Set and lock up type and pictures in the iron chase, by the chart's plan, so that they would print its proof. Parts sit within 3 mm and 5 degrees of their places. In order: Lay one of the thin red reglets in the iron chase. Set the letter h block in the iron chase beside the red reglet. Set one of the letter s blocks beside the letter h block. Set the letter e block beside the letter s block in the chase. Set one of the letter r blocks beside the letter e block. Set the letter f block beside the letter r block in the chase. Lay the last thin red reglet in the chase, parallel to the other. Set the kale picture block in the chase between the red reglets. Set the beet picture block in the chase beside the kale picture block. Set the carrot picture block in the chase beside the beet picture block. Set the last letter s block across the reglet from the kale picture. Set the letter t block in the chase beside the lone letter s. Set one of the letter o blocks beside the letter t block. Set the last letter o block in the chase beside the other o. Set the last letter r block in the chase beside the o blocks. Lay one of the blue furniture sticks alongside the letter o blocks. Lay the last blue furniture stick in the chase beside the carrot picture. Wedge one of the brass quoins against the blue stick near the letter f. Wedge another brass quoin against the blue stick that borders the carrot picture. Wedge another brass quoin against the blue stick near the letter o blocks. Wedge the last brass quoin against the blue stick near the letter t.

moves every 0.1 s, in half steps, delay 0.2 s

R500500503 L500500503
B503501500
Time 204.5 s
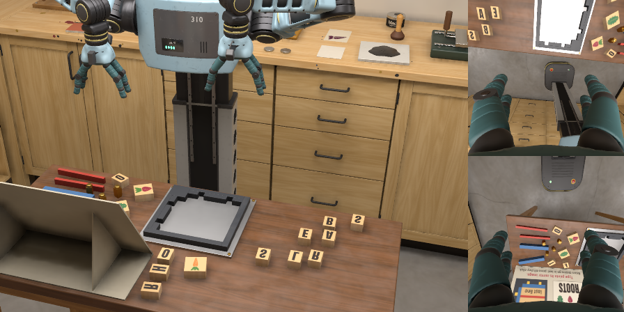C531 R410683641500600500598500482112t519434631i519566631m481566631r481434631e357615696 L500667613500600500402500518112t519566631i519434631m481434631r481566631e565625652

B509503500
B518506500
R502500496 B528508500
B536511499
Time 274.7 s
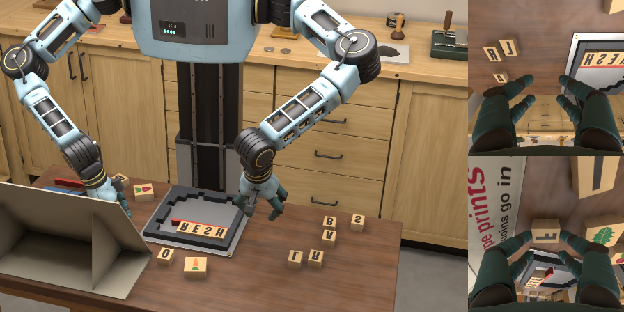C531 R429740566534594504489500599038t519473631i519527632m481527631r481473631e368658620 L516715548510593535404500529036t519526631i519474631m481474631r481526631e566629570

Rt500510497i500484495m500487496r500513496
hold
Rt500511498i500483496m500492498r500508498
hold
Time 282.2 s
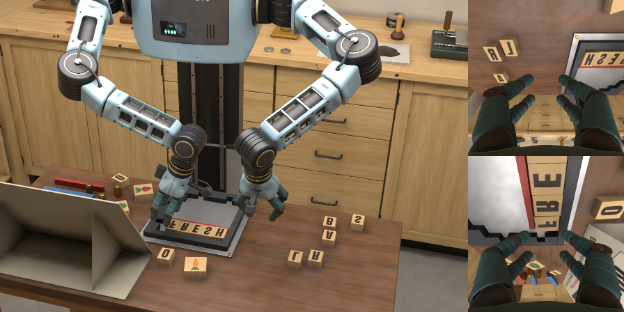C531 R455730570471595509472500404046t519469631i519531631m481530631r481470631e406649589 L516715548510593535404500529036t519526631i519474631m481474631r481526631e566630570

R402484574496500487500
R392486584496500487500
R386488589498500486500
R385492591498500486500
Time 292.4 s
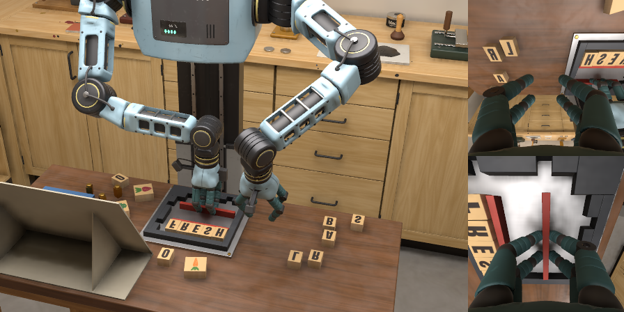C531 R483741585500600499526501597005t519490631i519511631m481510631r481489630e412675611 L516715548510593535404500529036t519526631i519474631m481474631r481526631e566630570

hold
hold
R499500501t500506498i500489496m500489495r500510496
Rt500502500i500496499m500496499r500503499
Rt500499500i500501500m500501500r500499500
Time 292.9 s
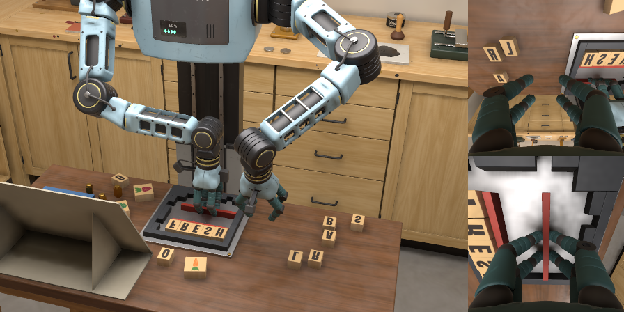C531 R484741585500600499526501597005t519490631i519511631m481510631r481489630e412675611 L516715548510593535404500529036t519526631i519474631m481474631r481526631e566630570

Rt500497500i500503500m500503500r500497500
Rt500495500i500505500m500505500r500495500
Rt500483500i500518500m500519500r500483500
Rt500477500i500523500m500525500r500477500
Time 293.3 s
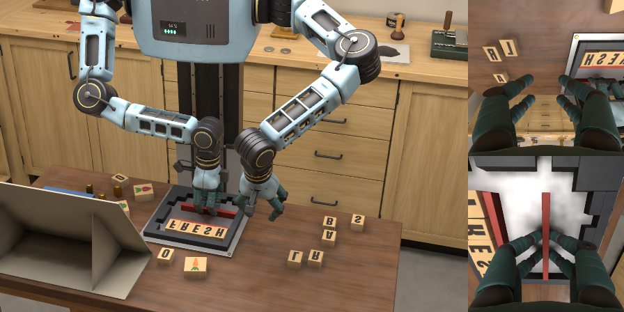C531 R484741585500600499526501597011t519486631i519514631m481513631r481486631e412675611 L516715548510593535404500529036t519526631i519474631m481474631r481526631e566630570

Rt500482500m500520500r500482500
hold
hold
Rr500498500
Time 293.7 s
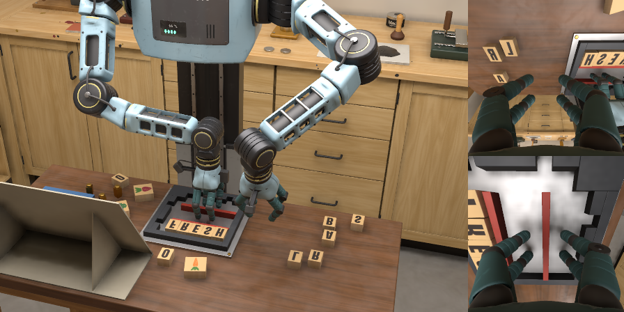C531 R484741585500600499526501597052t519465631i519534631m481534632r481466631e412675611 L516715548510593535404500529036t519526631i519474631m481474631r481526631e566630570

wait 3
R500496503
R500478503
R497458503500502500500
R486442502500508497500
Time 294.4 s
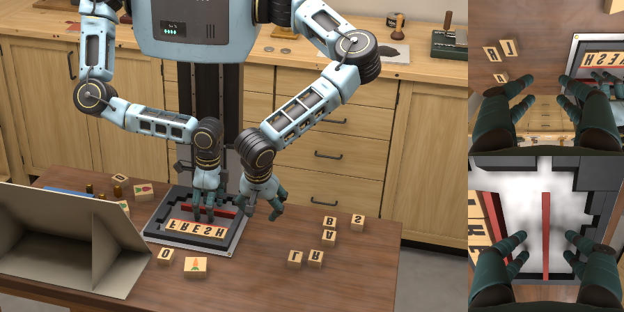C531 R484741585500600499526501597056t519464631i519536631m481537631r481464631e412675611 L516715548510593535404500529036t519526631i519474631m481474631r481526631e566630570

R470440503499514496500
R446452504496526490500
R423466503495538488500
R397476503493550484500
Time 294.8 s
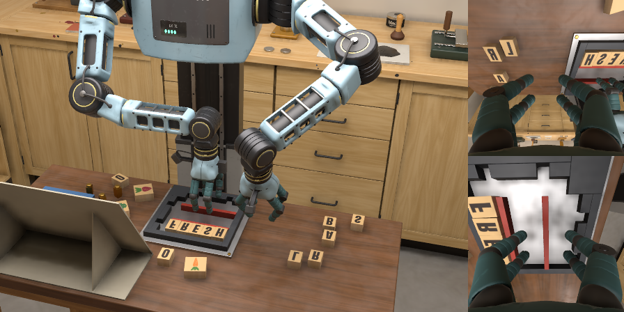C531 R481732585502600499531501595056t519464631i519536631m481537631r481464631e406674611 L516715548510593535404500529036t519526631i519474631m481474631r481526631e566630570

R377480503491560481500
R365486502488566481500
R360492502484568482500
R360500502482568484500
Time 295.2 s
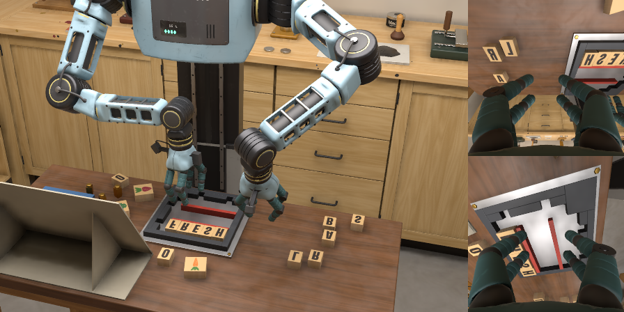C531 R464728585510599493557500582056t519464631i519536631m481537631r481464631e386673622 L516715548510593535404500529036t519526631i519474631m481474631r481526631e566630570

R361506501482566487500
R371512500482562489500
R385514500483554491500
R411512501486542494500
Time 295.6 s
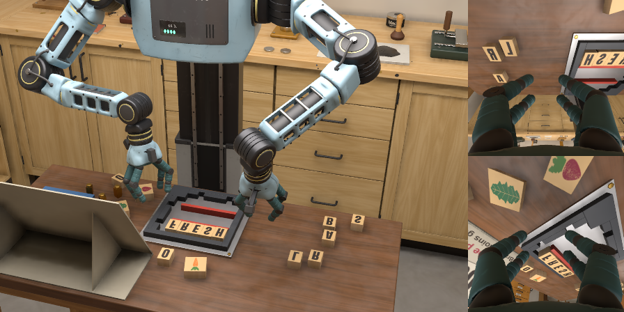C531 R439728584514596477586500551056t519464631i519536631m481537631r481464631e367666638 L516715549510593535404500529036t519526631i519474631m481474631r481526631e566630570

R436508502489528497500
R463506501494516500500
R483502502497508500500
R496500501
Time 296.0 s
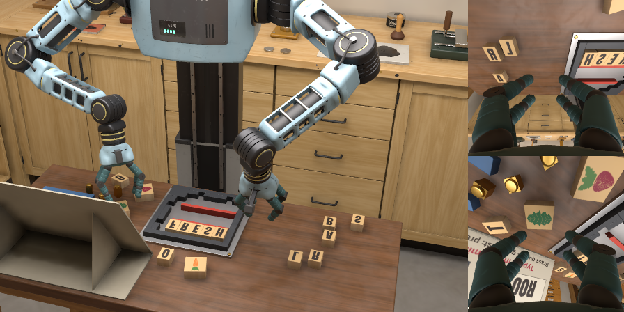C531 R426730584512594468595499533056t519464631i519536631m481537631r481464631e361660647 L516715548510593535404500529036t519526631i519474631m481474631r481526631e566630570

hold
hold
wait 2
R503500503
hold
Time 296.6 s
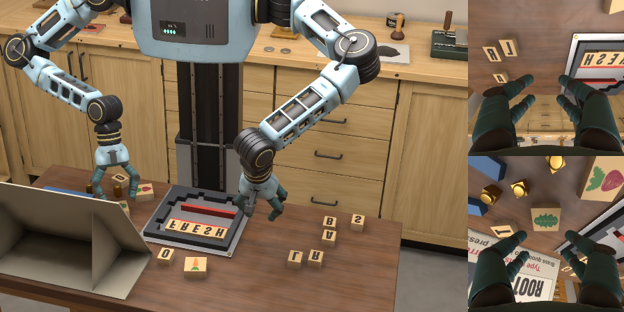C531 R425730584511594467595499531056t519464631i519536631m481537631r481464631e361660647 L516715548510593535404500529036t519526631i519474631m481474631r481526631e566630570

hold
hold
R501516501
R501532501
R501542501
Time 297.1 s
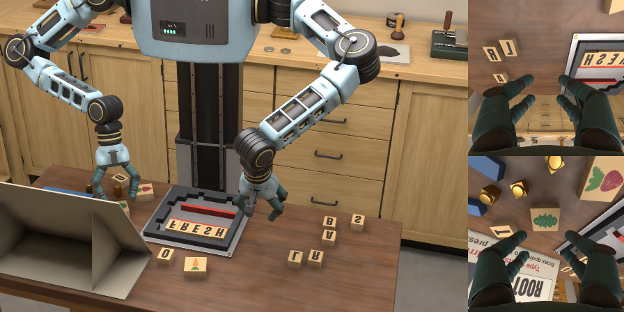C531 R426731584511594468595499531056t519464631i519536631m481537631r481464631e361660647 L516715548510593535404500529036t519526631i519474631m481474631r481526631e566630570

R499542501499500501500
R499534501
R500526503
R500516503
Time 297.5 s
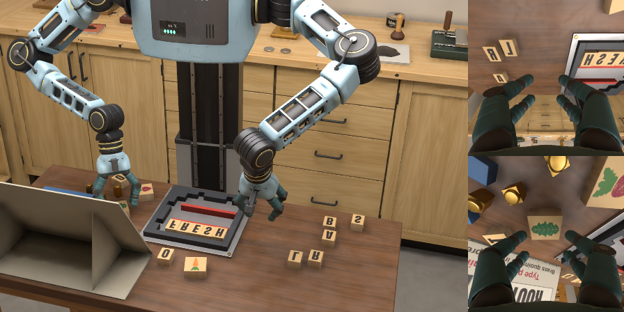C531 R426738583511594467595500531056t519464631i519536631m481537631r481464631e363663647 L516715548510593535404500529036t519526631i519474631m481474631r481526631e566630570

hold
hold
hold
hold
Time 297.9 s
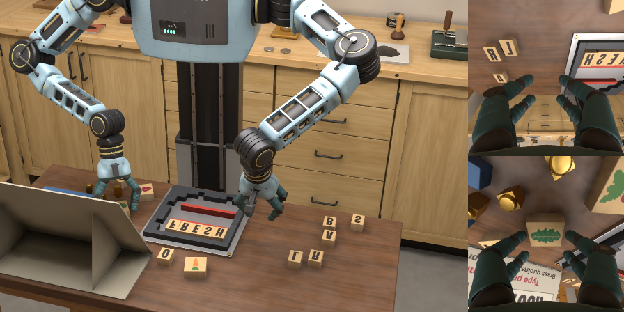C531 R426740583511594467595500531056t519464631i519536631m481537631r481464631e364663648 L516715548510593535404500529036t519526631i519474631m481474631r481526631e566630570

Rt500505500i500495500m500495500r500505500
hold
Rt500505500i500495500r500505500
Rt500504500i500495500m500495500r500505500
Rt500504499i500494499m500494499r500505499
Rt500507498i500488498m500489498r500510498
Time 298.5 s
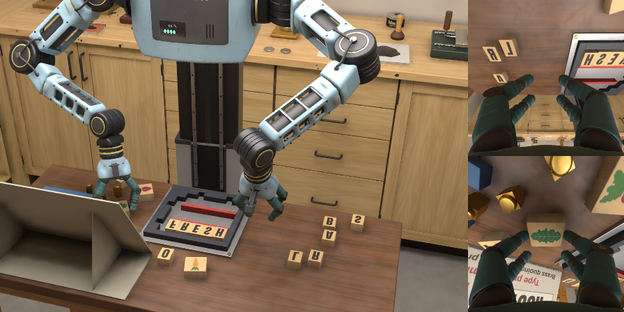C531 R426740583511594467595500531048t519468631i519532631m481532632r481468631e364663648 L516715548510593535404500529036t519526631i519474631m481474631r481526631e566630570

Rt500510498i500484497m500486497r500513497
Rm500489497
R501498501t500511498i500483496m500492498r500508498
Rt500509499i500487497m500499500r500501500
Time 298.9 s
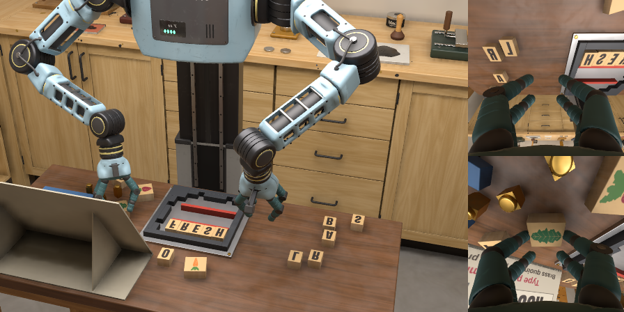C531 R426740583511594467595500531045t519470631i519531631m481519629r481481629e364663648 L516715548510593535404500529036t519526631i519474631m481474631r481526631e566630570

Rt500507499i500490498m500504501r500496501
Rt500505500i500492499m500507502r500494502
R500484503t500504500i500493499m500507502r500493502
R500460503i500494499m500506501r500494501e486482491
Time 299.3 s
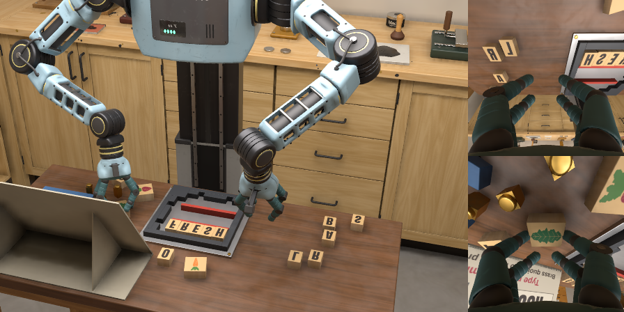C531 R426740583511594467595500531045t519470631i519531631m481519629r481481629e364664648 L516715548510593535404500529036t519526631i519474631m481474631r481526631e566630570

R508436500500496500500t500504500m500505501
R524426497500490500500t500503499i500495499r500497500
R551432491501480501500t500504499
R581450487501468501500t500505499i500493499m500499500r500501500
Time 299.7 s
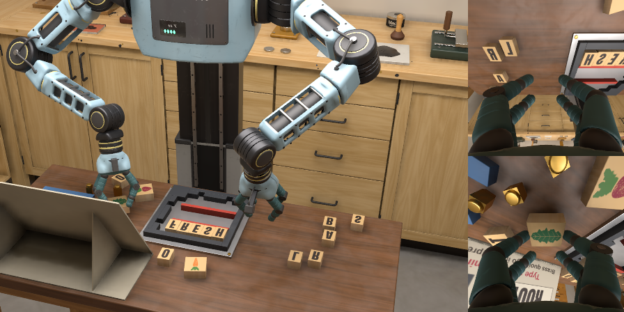C531 R427731583511594467594500533046t519469632i519532631m481526631r481474630e362661646 L516715548510593535404500529036t519526631i519474631m481474631r481526631e566630570

R612468483500456500500t500507499i500488498m500495499r500505499
R640480477500446500500t500509498i500485497m500491497r500508498
R657486475501438499500i500486497m500493498r500507499e591550404
R664492473500434500500t500507499i500489498m500498500r500502500e603542396
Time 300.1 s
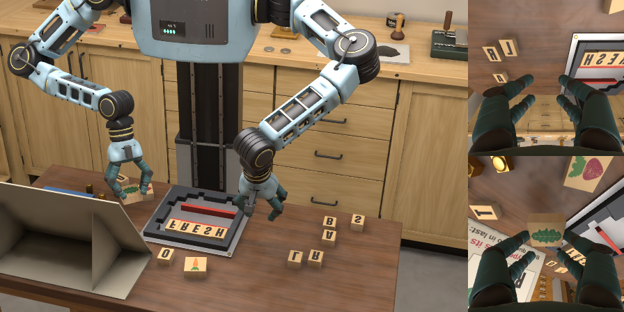C531 R440725581516594470587500550045t519470631i519532631m481524630r481476630e369668637 L516715548511593535404500529036t519526631i519474631m481474631r481526631e566630570

R665502475500434500500t500505499i500491499m500503501r500497501e610530398
R665512475499434499500t500504499i500493499m500505501r500495501
R655520476500436497500t500503500i500494499m500506501r500495501
R639522480500442497500r500495501
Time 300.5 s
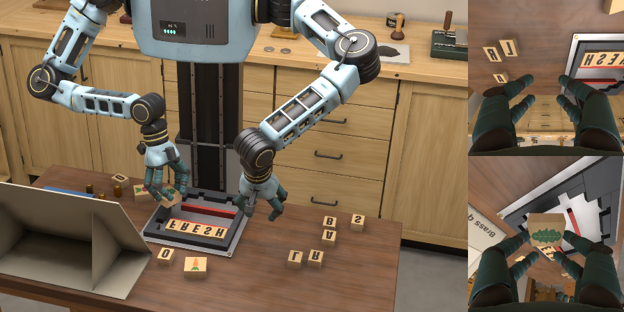C531 R468725577526594479563501578046t519470631i519532631m481521630r481479629e388674620 L516715548510593535404500529036t519526631i519474631m481474631r481526631e566630570

R614520484500454497500r500497501
R582516489499466499500t500506499i500491499m500499500r500501500
R553512495499478499500i500490498m500496499r500504499
R526506498499488499500t500507499i500489498
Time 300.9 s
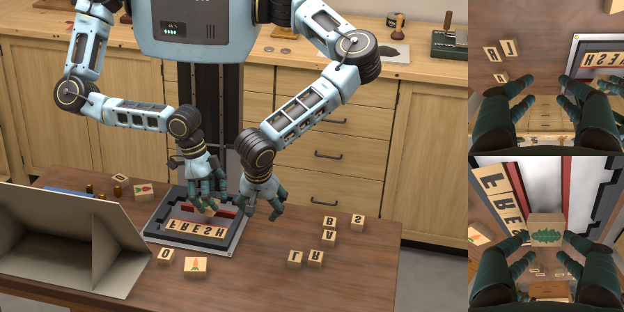C531 R491728573532594489535500594046t519469631i519532631m481525630r481474631e405674611 L516715548510593535404500529036t519526631i519474631m481474631r481526631e566630570

Rt500506499i500490499m500498500r500502500
Rt500505499i500492499m500501500r500499500
Rt500504499i500493499m500503501r500497501
Ri500494499m500504501
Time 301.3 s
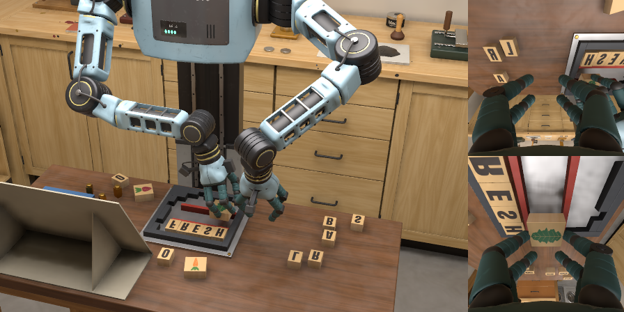C531 R496729573533594491527500596046t519470631i519532631m481522630r481478630e408673609 L516715548510593535404500529036t519526631i519474631m481474631r481526631e566630570

Rt500503500r500497501
Rt500504500i500493499m500501500r500499500
R496498501t500505499i500491498m500498499r500501499
Rt500506499i500490498m500497499r500503499
Ri500491499
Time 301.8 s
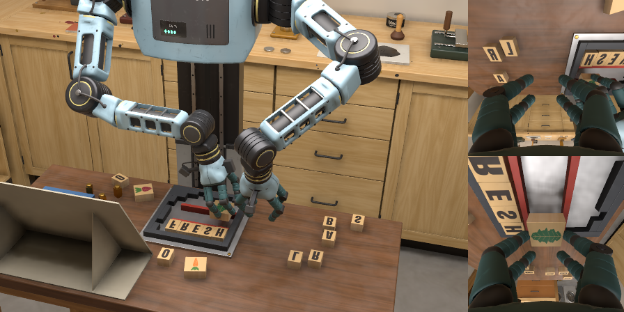C531 R496730573533594491527500596046t519469631i519532631m481525630r481475630e408673609 L516715548510593535404500529036t519526631i519474631m481474631r481526631e566630570

Rr500501500
hold
Rt500505499m500501500r500499500
Ri500492498
Ri500493499m500502501r500498501
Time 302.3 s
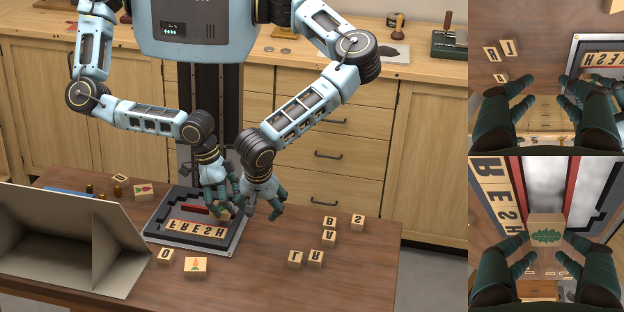C531 R496729572533594491527500596046t519470631i519532631m481524630r481476630e408673609 L516715548510593535404500529036t519526631i519474631m481474631r481526631e566630570

R500506503
R501514504501498501500i500492499m500500501r500500501
R501522504m500499500r500501500
R500524503
R500522503i500493499m500500499r500500499
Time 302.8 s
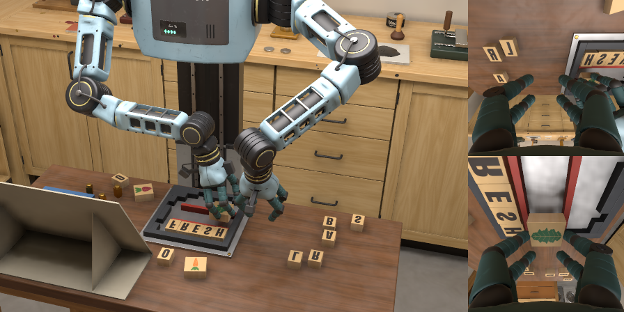C531 R496732573532594491527500596046t519470631i519532631m481525631r481476631e409674609 L516715548510593535404500529036t519526631i519474631m481474631r481526631e566630570

R500516503t500504500m500501500r500499500
R501508501t500503500i500494499m500502500r500498500
Rt500504500i500493499m500501500r500499500
R501500501
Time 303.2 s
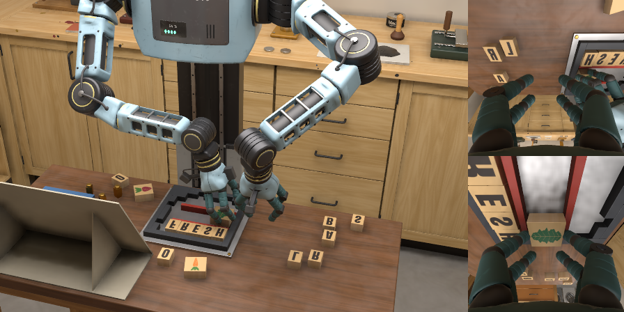C531 R497735573532594492527500596046t519469631i519532631m481525630r481475630e410674610 L516715548510593535404500529036t519526631i519474631m481474631r481526631e566630570

Rt500505499i500492499m500499500r500501500
hold
hold
Rt500503499i500494499 Lt500506500i500494500m500493500r500507500
Rt500501500i500498500 L500496503t500510500i500490500m500489500r500511500
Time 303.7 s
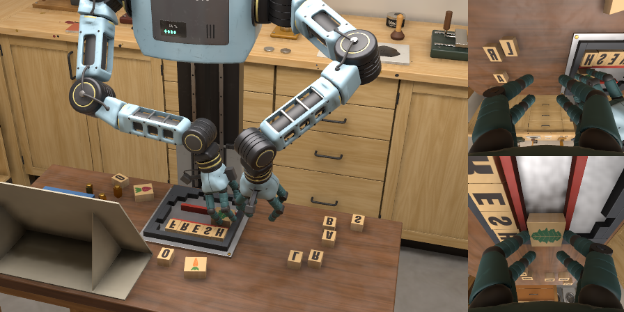C531 R497735573532594491527500596046t519470631i519532631m481524630r481476630e410674610 L516715548510593535404500529037t519526631i519474631m481474631r481526631e566630570

Rt500499500i500501500m500502500r500498500
R499498501t500497500i500503500m500504500r500496500
R499488501t500495500i500505500m500506500r500494500
R496476501t500494500i500506500m500509501r500490501
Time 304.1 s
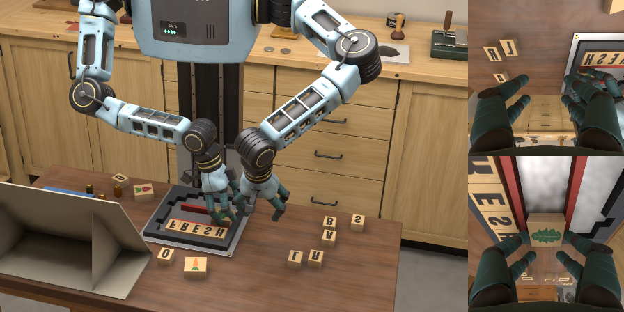C531 R497735573532594491527500596049t519468631i519533631m481526630r481474630e410674610 L516715548510593535404500529054t519535631i519465631m481465631r481535631e566629570

R483466502t500497500i500502500m500508501
R466460504
R439460508r500497500
R413460510m500502500 L496498504
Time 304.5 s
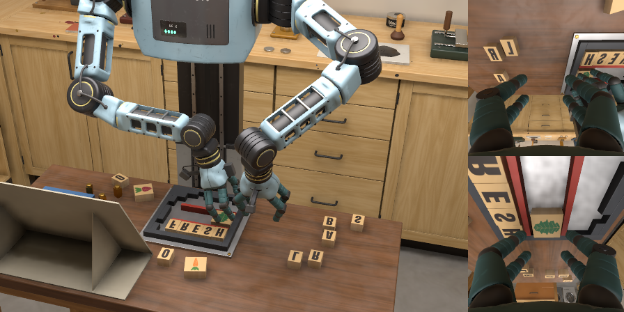C531 R494729573532594491527500596058t519463631i519537631m481535631r481465631e407673609 L516715548510593535404500529056t519536631i519464631m481464631r481536631e566629570

R385460511 L487498512500498500500e493496496
R367456512 L472496523500496500500e493492496
R355458515 L450496541499492501500
R349460514 L433498557499488501500
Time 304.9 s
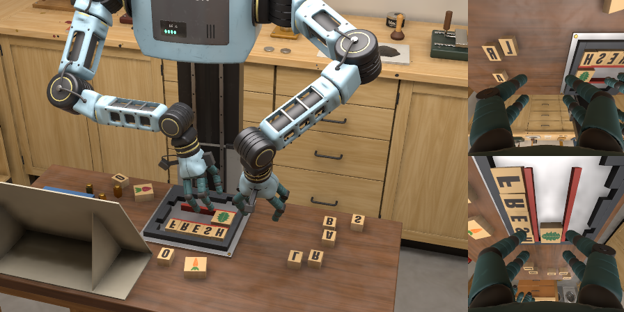C531 R478723574533594491527500596057t519463631i519537631m481536631r481464631e391671613 L515714550510593535404500528056t519536631i519464631m481464631r481536631e565629569

R349466514 L411498575499484501500
R349470514 L396500588500480500500
R349478514 L388502596500478500500
R349484514 L385504596500478500500
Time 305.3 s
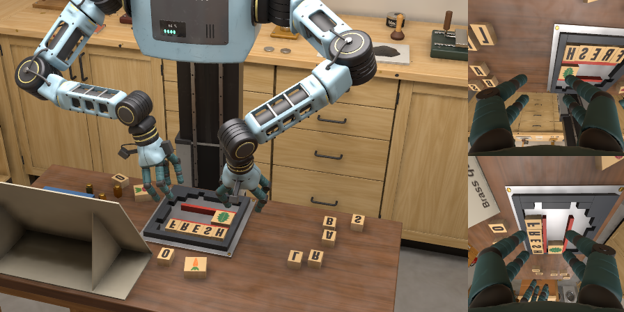C531 R453717575533594491527500596057t519463631i519537631m481536631r481464631e371663622 L501714560507593535402500520056t519536631i519464631m481464631r481536631e561630567

R348490513 L385508599499478501500
R351494513499500501500 L383512598499478501500
R364496512 L385518599499476501500e411530487
R382500511 L385524599499476501500
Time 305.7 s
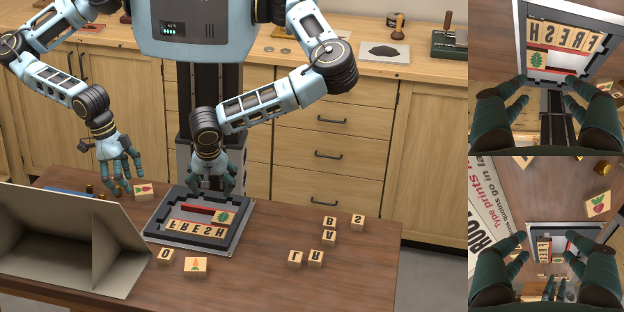C531 R428715577533594491527500596057t519463631i519537631m481536631r481464631e356650636 L481716576503594535400501507056t519536631i519464631m481464631r481536631e550634564

R411500509 L385528599500476503500
R436500508 L386532598500478503500
R466500504 L385536596500478503500
R486500502 L389540595499478501500
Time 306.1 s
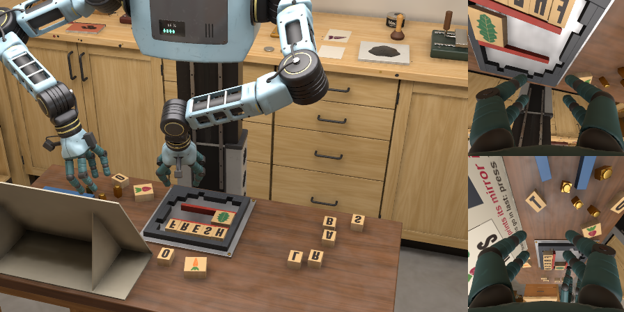C531 R410715579532594490527501596057t519463631i519537631m481536631r481464631e351641644 L459721594498594535400501492056t519536631i519464631m481464631r481536631e533641564

L396538588497480503500
L411534577497482503500
L430526560497486503500
L452520542499490501500
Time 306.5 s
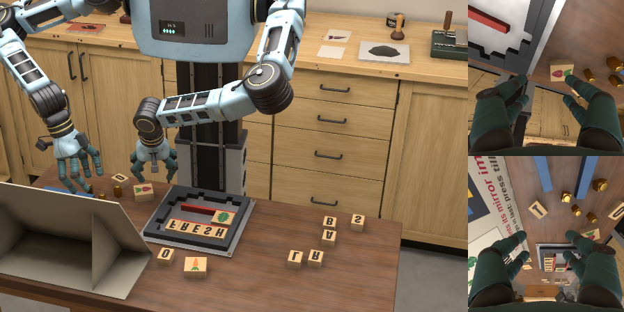C531 R408716579532594490527501596057t519463631i519537631m481536631r481464631e351640645 L441727608495594534402501481056t519536631i519464631m481464631r481536631e515648569

L472512523
L490506510500496503500
L498500504
hold
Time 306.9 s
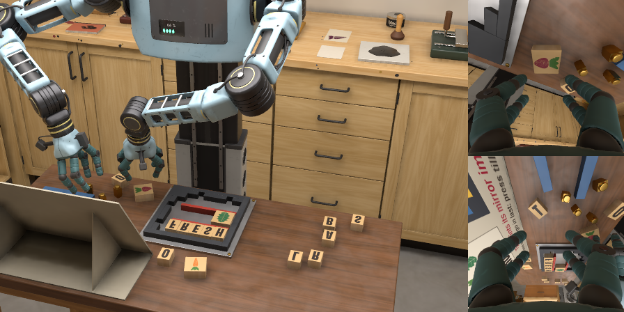C531 R408715579532594490527501596057t519463631i519537631m481536631r481464631e351640645 L436729612493594533402501478056t519536631i519464631m481464631r481536631e509651573

hold
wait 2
L503500500
R504498502 L506502500
R507498502
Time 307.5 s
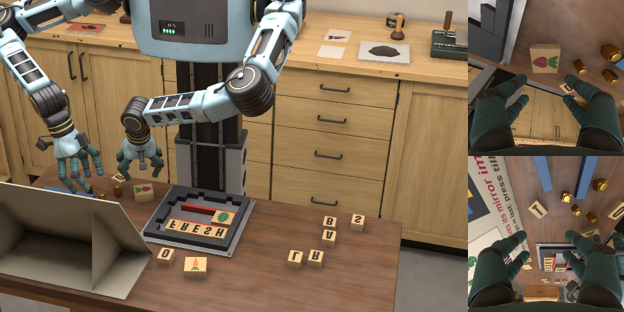C531 R408716579532594490527501596057t519463631i519537631m481536631r481464631e351640645 L436729612492594533403500477056t519536631i519464631m481464631r481536631e509651572

hold
R504498502
hold
hold
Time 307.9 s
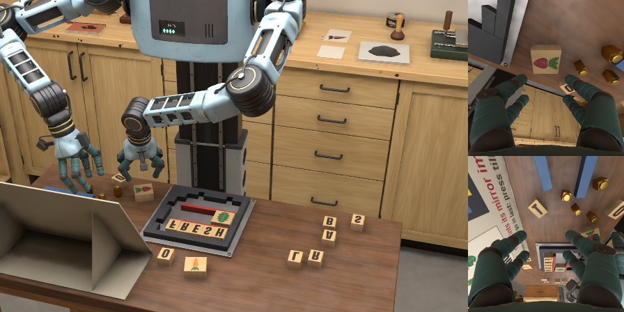C531 R409715579532594490527501596057t519463631i519537631m481536631r481464631e351640644 L437730612492594533403500477056t519536631i519464631m481464631r481536631e509651572

L503516500
L504534499
L504544499
L503542500
L503536500
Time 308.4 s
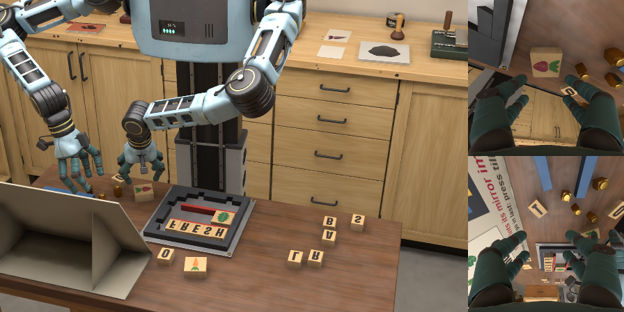C531 R409715578532594490527501596057t519463631i519537631m481536631r481464631e351640644 L437734612493594534403500478056t519536631i519464631m481464631r481536631e509653574

L503528500
hold
hold
L501502501
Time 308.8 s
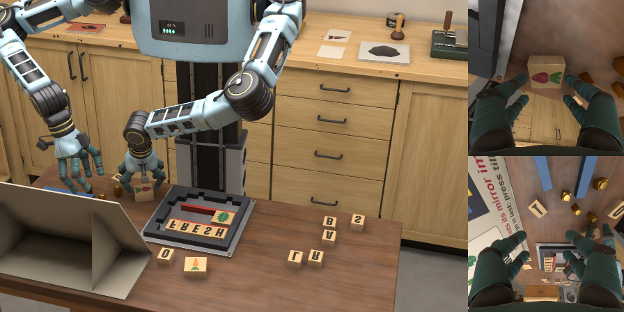C531 R409715578532594490527501596057t519463631i519537631m481536631r481464631e351640644 L437740612492594533403500477056t519536631i519464631m481464631r481536631e508656576

hold
hold
hold
Lt500495500i500505500m500505500r500495500
hold
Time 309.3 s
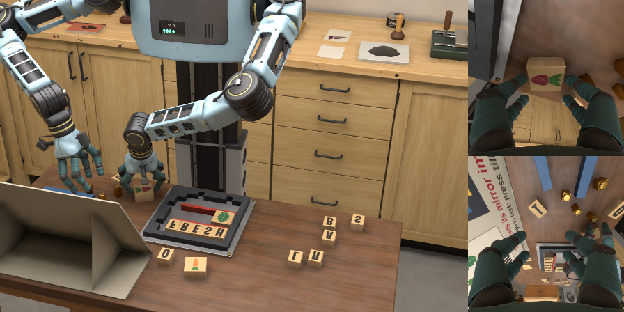C531 R409715578532594490527501596057t519463631i519537631m481536631r481464631e351640644 L437740612492594533403500477056t519536631i519464631m481464631r481536631e508656576

Lt500495500i500505500m500505500r500495500
Lt500496500i500505500m500505500r500495500
Lt500497500i500505499m500505499r500495499
Lt500494499i500511498m500509498r500490498
